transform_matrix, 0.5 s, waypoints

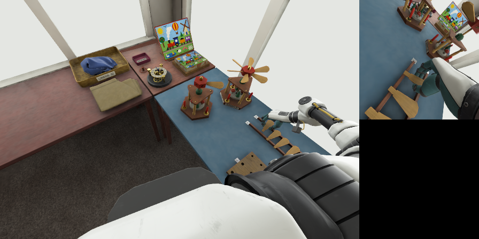R 279 -637 49, 0 0 -100, 92 40 0, 20, tips 16 28 125, 24 62 125, 7 64 125, -10 40 60, -21 40 54. Base. Camera 57 -30 732, 52 -18 -83, -32 -95 0
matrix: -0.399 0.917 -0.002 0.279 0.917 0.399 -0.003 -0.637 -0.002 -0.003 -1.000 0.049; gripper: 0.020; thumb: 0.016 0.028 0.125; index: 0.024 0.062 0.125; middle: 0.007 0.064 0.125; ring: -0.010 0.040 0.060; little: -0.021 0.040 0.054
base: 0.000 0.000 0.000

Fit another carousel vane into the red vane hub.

matrix: -0.395 0.919 -0.005 0.287 0.919 0.395 -0.002 -0.629 0.000 -0.005 -1.000 0.066; gripper: 0.006; thumb: 0.017 0.046 0.119; index: 0.023 0.055 0.123; middle: 0.006 0.054 0.121; ring: -0.011 0.042 0.057; little: -0.021 0.041 0.052
